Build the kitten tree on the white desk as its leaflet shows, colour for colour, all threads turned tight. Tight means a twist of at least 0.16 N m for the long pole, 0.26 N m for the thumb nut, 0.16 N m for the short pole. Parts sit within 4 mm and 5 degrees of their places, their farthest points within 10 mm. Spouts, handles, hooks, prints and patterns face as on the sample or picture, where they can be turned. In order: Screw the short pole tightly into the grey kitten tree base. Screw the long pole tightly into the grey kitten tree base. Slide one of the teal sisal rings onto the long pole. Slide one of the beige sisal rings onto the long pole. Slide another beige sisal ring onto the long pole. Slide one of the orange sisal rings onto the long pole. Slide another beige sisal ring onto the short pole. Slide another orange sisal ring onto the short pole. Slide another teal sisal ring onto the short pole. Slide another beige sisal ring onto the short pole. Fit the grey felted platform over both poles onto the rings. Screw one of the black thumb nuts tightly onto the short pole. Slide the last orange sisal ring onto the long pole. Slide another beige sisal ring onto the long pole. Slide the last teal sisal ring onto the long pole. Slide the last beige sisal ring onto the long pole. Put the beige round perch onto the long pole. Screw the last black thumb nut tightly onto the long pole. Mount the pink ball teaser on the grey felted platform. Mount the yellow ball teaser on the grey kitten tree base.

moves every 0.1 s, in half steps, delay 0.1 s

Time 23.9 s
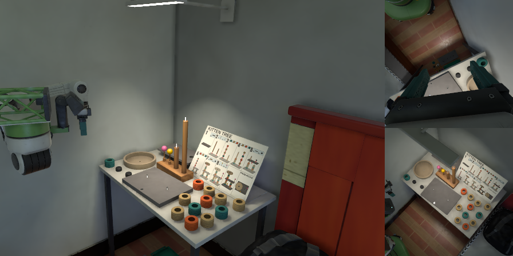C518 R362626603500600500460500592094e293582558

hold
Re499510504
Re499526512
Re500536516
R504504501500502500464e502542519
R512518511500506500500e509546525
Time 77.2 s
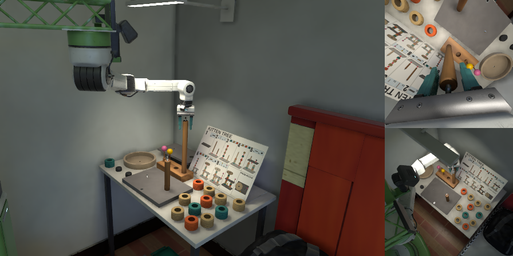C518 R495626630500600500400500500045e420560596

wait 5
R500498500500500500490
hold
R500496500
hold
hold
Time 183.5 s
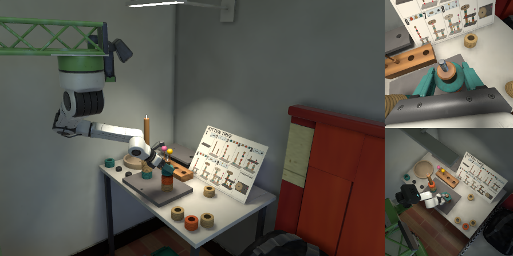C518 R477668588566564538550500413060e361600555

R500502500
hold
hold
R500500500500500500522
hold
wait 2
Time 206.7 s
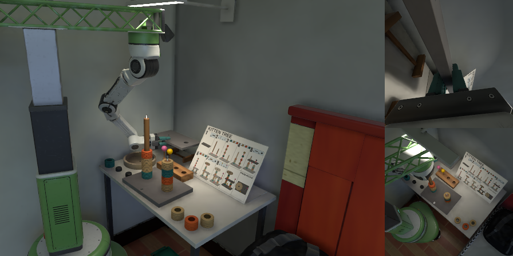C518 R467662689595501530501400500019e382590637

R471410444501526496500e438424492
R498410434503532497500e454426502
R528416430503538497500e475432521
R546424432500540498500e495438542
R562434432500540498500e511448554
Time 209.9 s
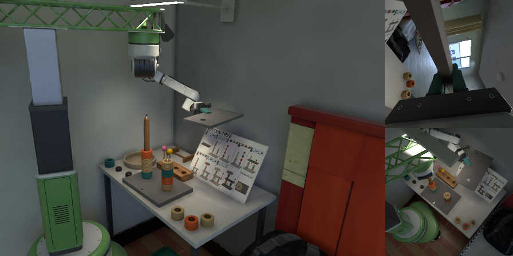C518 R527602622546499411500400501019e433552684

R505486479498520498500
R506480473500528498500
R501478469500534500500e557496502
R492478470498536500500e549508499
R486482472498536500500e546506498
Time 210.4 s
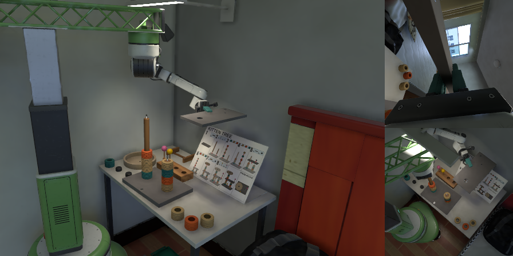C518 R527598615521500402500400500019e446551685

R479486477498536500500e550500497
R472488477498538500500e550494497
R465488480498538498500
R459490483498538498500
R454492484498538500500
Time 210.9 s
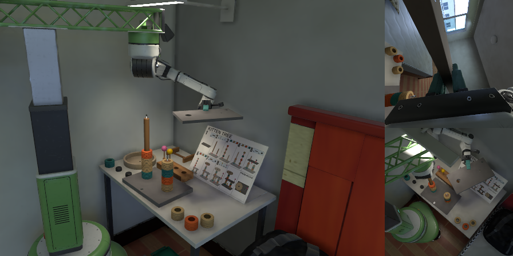C518 R520596610490500401499400500019e456550685

R450494487498538502500
R445496490498538502500e522508495
R443498491498538500500
R440498493498536500500
R436498494498536500500
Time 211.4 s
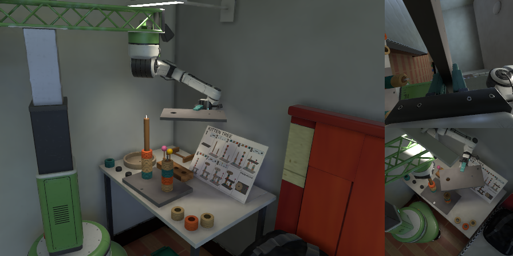C518 R506595607456500410499400501019e464549683

R433500497498538500500
R433500497498538502500
R433502497498538502500
R433502499498538502500
R434500500498538502500
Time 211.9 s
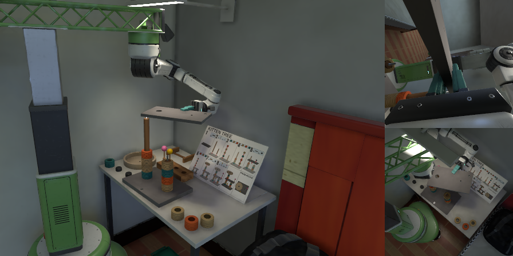C518 R487596607425500434499400501019e470549682

R436500500500538502500e528492492
R436500500500536500500
R440500501500534500500
R452500502498528502500
R467500501498520502500
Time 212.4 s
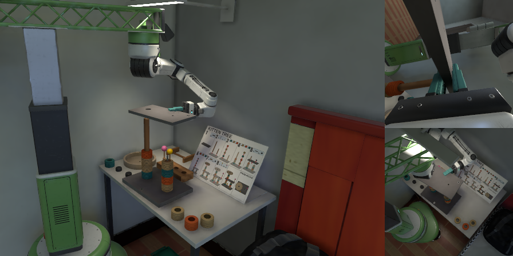C518 R472597607409500458499400501019e475547680

R484498500500510502500
hold
hold
R500514498499500504500
R501528496
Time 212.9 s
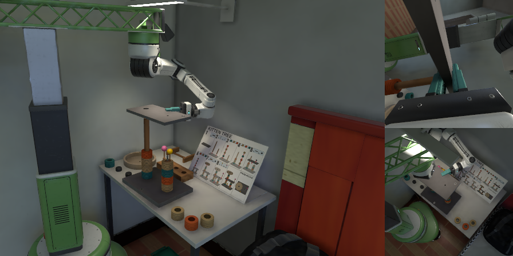C518 R469597607406500465500400501019e477548679

R500536498499500504500
R500536500499500504500
R500530500
R500520500
R500514500
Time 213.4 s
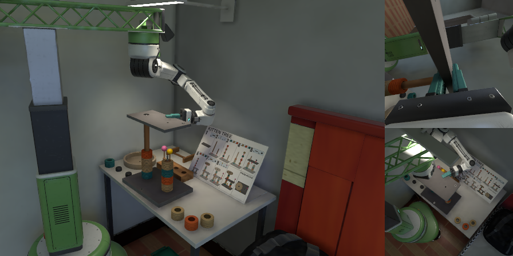C518 R469606607406498465502400501019e478555677

R500510498
R500510498
R500508500
R500504500
hold
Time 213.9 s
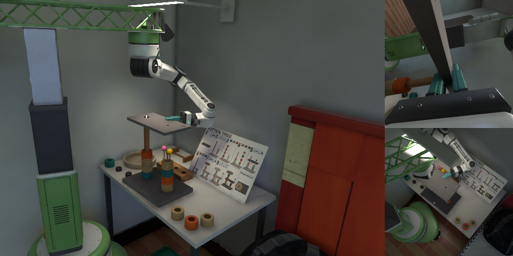C518 R470609607406498465502400501019e479558677

hold
R498518500
R498542500
R500568500
R500586500
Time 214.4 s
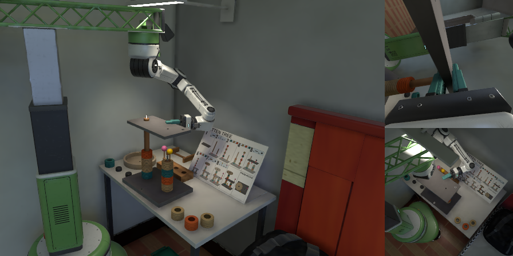C518 R470616607406498465502400501019e479561676

R498596500
R498596500
R500584500
R500568500
R498546500
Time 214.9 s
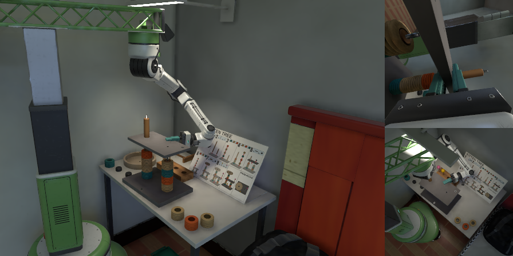C518 R470641607407498465502400501019e481580666

R498528500500502502500
R498512500
hold
R500498500
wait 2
R500500498500500500500
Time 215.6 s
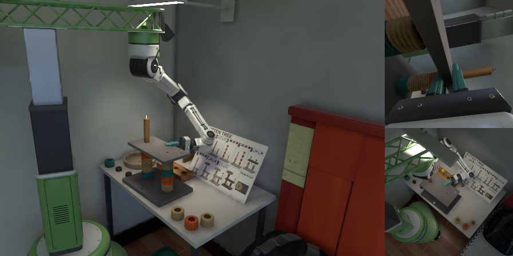C518 R469645607406498465502400501019e482582664

R500504498500500498500
R500508500
R500508500
R500508500
R500508500
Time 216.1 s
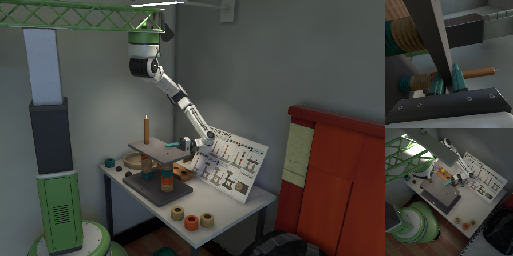C518 R470647607406499465501400500019e482583664

hold
hold
hold
R500510500
R500522500
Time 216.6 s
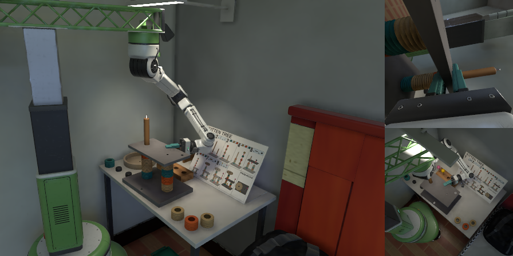C518 R470649607406499465501400500019e482584663

R500524500
R498518500
R498510500
hold
R500500500502500500500
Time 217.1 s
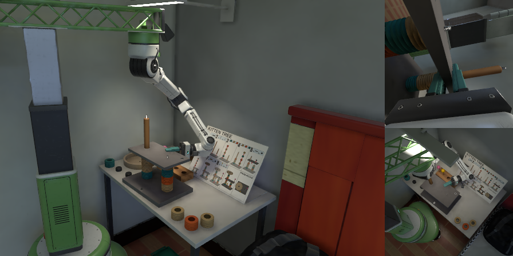C518 R470653607406499465501400501019e482587661

hold
hold
R500502500502500498521
hold
hold
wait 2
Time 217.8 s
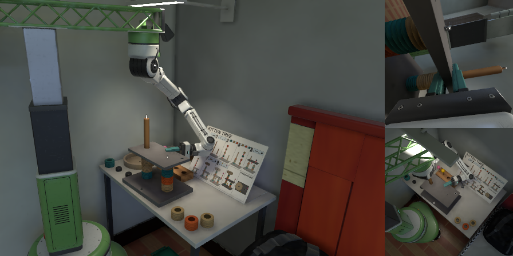C518 R470653607406499465500400501019e482587661

hold
hold
hold
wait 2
R507500504504500493518
R519500506505500485500
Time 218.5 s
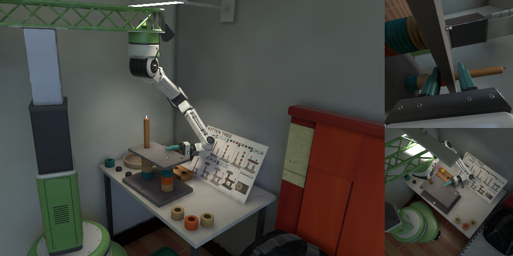C518 R470654607406500465500400500040e482587661

R530502511510500475500
R536502514511498468500
R539502517514496464500
R539500517514490466500
R532496511510478475500
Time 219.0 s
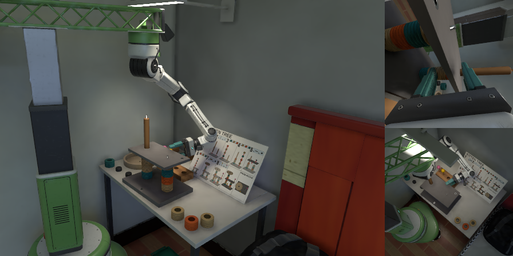C518 R477654610409524465477403491058e483578666

R523494507505468487500
R514492503503462497500
R508490500500460502500
R504488499497460503500e436504521
R504490499497460505500
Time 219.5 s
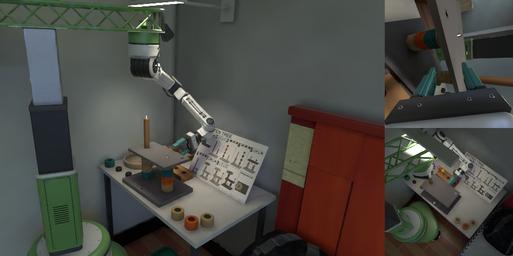C518 R483653612425536444471407478058e472573674

R504490499495460505500
R504490499493460505500
R504490499493462505500
R506490501493462505500
R505492505493460503500
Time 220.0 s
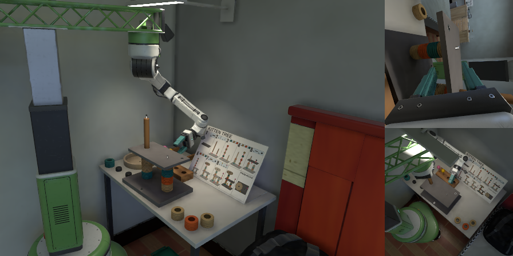C518 R484650611449530419484405475058e455574678

R505492507493460503500
R507492508493460503500
R508492510494462501500
R508494512494462499500
R507494514494460499500
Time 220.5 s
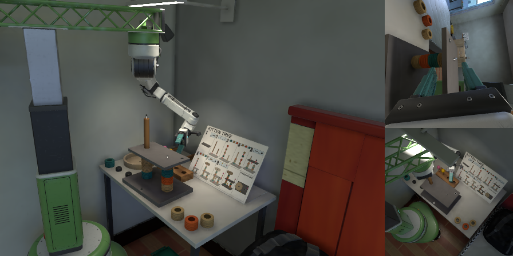C518 R486648613480524405495403477058e437575678

R507496516496460499500
R508496518496460499500
R510496521497460497500
R509498525497460495500
R510500527499460496500
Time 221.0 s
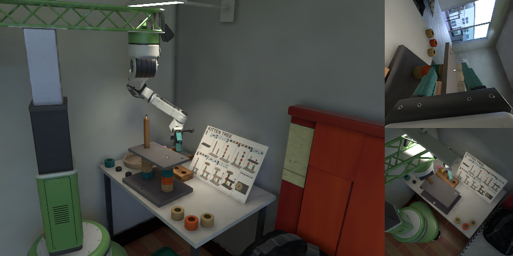C518 R488647619520520404501402480058e414576672

R510500529500460498500
R510500531501460496500
R509502535501460496500
R510504539503460497500e440510458
R509504541505462497500
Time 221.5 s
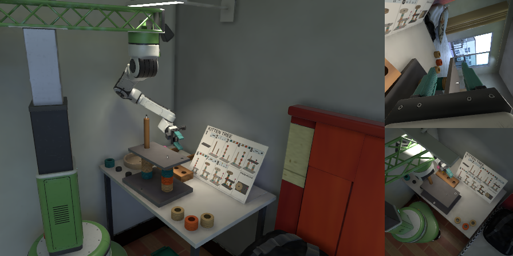C518 R491647626550519416505402481058e401577665

R508504539505466497500
R505504532502470498500
R504502519502482500500
hold
hold
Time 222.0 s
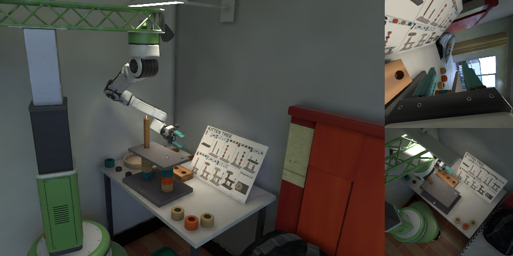C518 R492648635572520433509402480058e390578657

R500500500
hold
R501502506500494498500
R502502517502486498500
R504504530504478499500
R505508542506472501500
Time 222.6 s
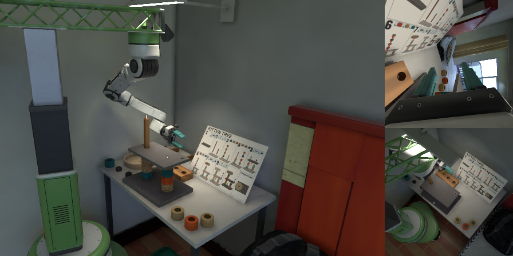C518 R493649636575520437509403480058e389579655

R507510551508466502500
R508512557510462502500
R508514563511462505500
R508516567513462507500
R507516569513462507500
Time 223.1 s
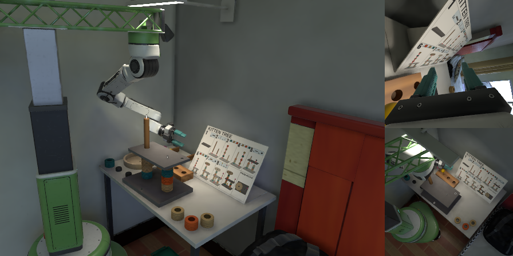C518 R495652650590526464518405476058e383580648

R505518569512462509500
R503520568512464511500
R501520568512464511500
R500520566513464513500
R498520565513464515500
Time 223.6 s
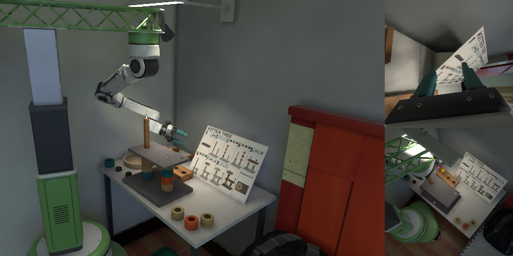C518 R496657668593536498534410474058e381580645

R496520565513464517500
R494520564510466519500
R495520560508466520500
R493522560507466522500
R491522559507466522500
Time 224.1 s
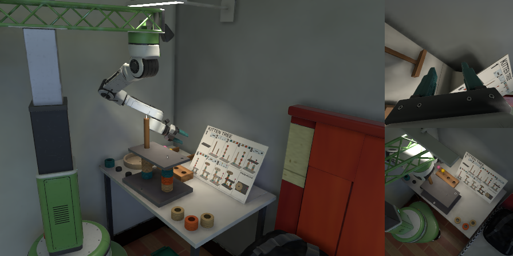C518 R495662685582548530555419480058e385577653

R489522561505468524500
R489522559503468525500
R489522557500468527500
R488524555498470526500
R484524556496470526500
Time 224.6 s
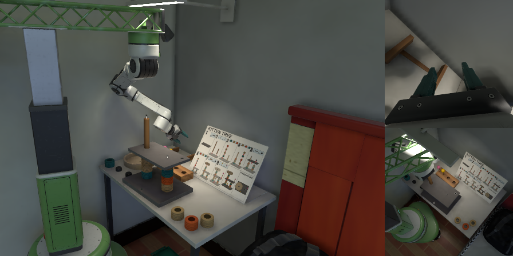C518 R492668701558562553575434497058e398572666

R484526554492470527500
R482526551490470526500
R482524551488472526500
R483524549484472525500e572486526
R482524551480474524500e553506512
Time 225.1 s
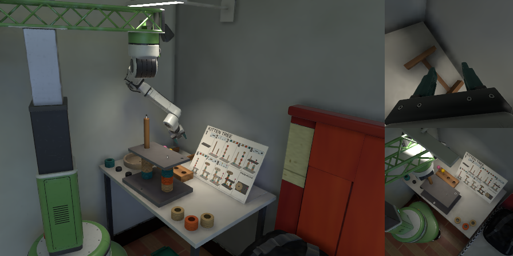C518 R488675715526577559586454522058e418566677

R483528548477474521500e542518503
R482528545476474517500e547518502
R484526544474476515500e542526497
R485522538475478511500e531534490
R488518528480484506500
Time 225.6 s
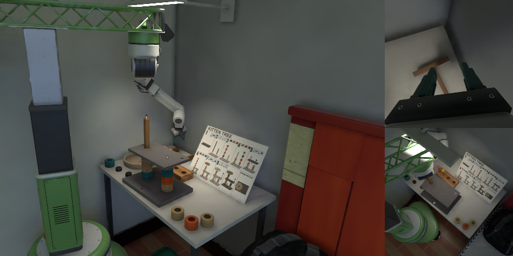C518 R483683729496590543583479551058e432572678

R492510519487490501500
hold
hold
hold
B498499500
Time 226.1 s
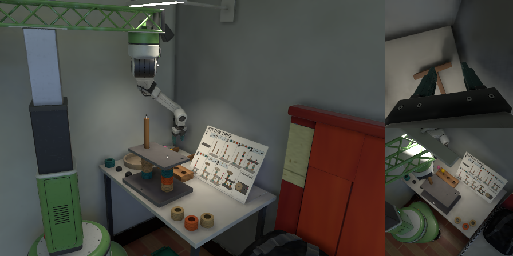C518 R481685732493594535580485558058e434574678

R500500500 B493497500
B485493500
B476490500
B468486500
B462483500
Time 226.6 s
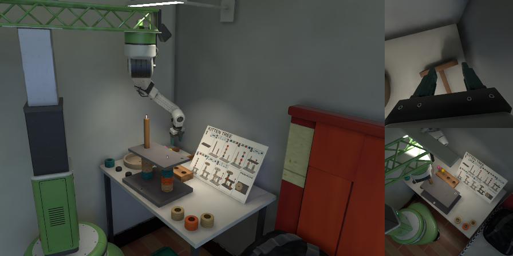C518 R477685727493593535580485558058e430574673

B456480500
B450478500
B445476500
B441474500
B438473499
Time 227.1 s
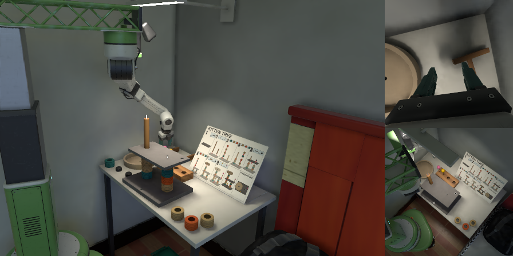C518 R458685707493593535580485558058e411574653

B437472499
B437472500
B437472500
B439473500
B442474500
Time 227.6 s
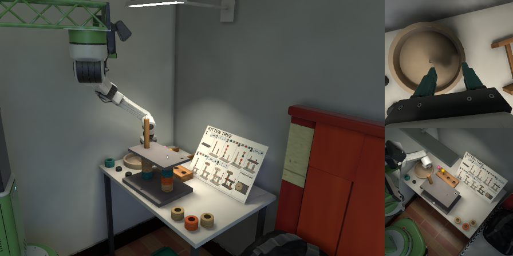C518 R430685677493593535580484558058e380574620

B445476500
B450478500
B456481500
B462484500
B469486500
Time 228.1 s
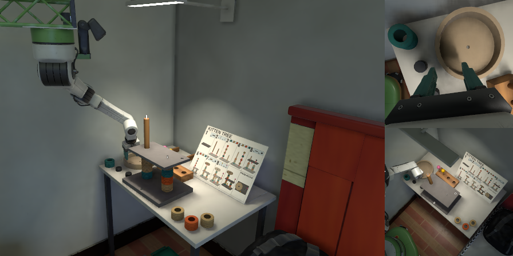C518 R410685657493593535580484558058e363574602

B477489500
B485493500
hold
hold
hold
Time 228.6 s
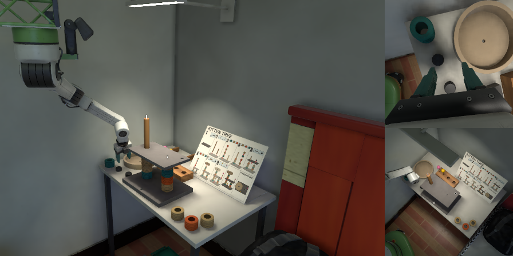C518 R402685648493593535580484558058e355574594

hold
hold
hold
R510504492494498501500
R521510480485496501500
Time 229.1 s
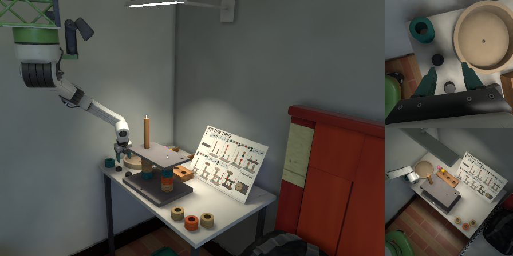C518 R402685648493593535580484558058e355574594

R528516467476496499500
R526520457468496497500
R528520449467496493500
R530518449470496489500
R523514460476498489500
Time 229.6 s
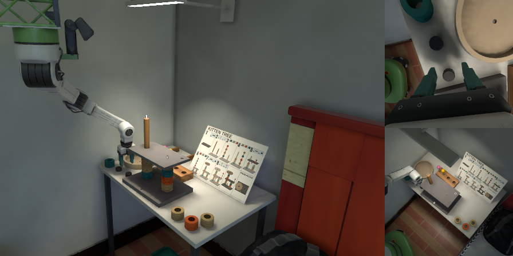C518 R409689639494599513578496563058e360581591

R515510470484500490500
R507504485493500494500
hold
R500500500
hold
hold
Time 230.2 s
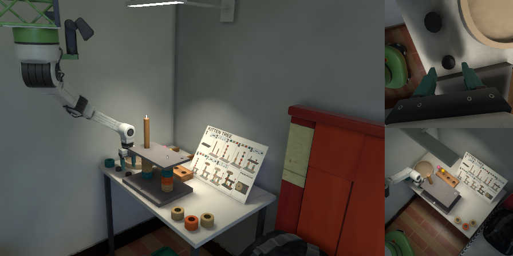C518 R412691633501600501577499564058e361585589

hold
R500514500
R500530500
R500540500
R500542502500500500470
R500538500
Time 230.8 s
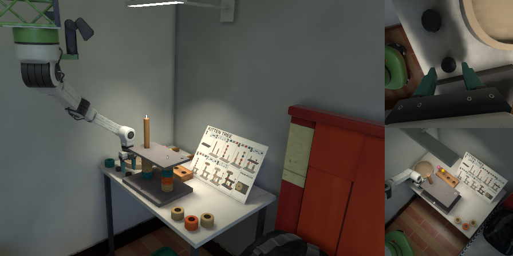C518 R412698633500600501577499564058e367590585

R500532500
R500518502
hold
R500500500
hold
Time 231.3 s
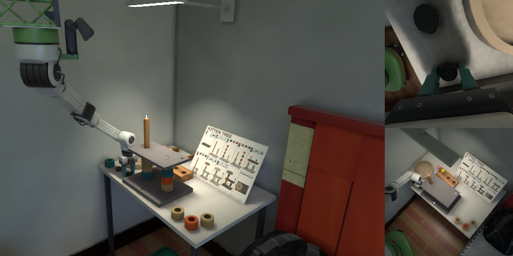C518 R412703633500600500577499564041e371593583

hold
hold
hold
R500476500
R498448500500498500500e450462530
R489416502500492500500e425440541
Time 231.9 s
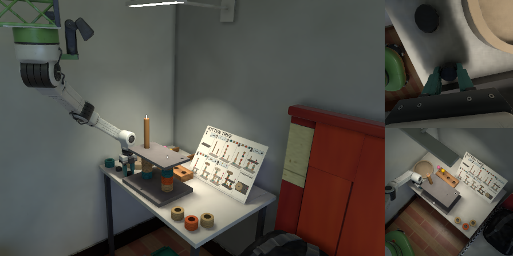C518 R412698633500600501577499564036e366589586

R480398498498486500500e416432539
R469390493498476500500e409428531
R464390488498468500500e413428524
R471392481498462500500
R483394476498460502500
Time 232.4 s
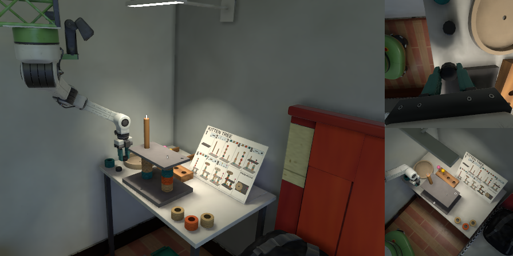C518 R406674631501600501563499578036e348574593

R498400465498460502500
R511408457500460500500e469444510
R530416447500460500500e489448512
R546424439498460500500
R560436431498462500500
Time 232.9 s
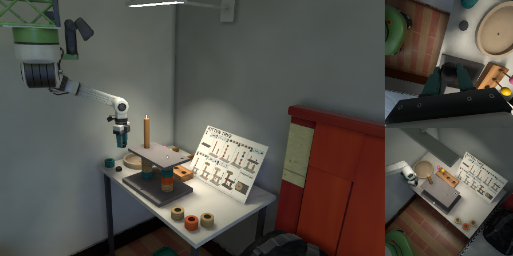C518 R410648619500600501528499596036e337557596

R571446430500462500500
R580458428500464500500e556488516
R585466431498464500500e566490517
R592474436498464500500
R597482444500462500500
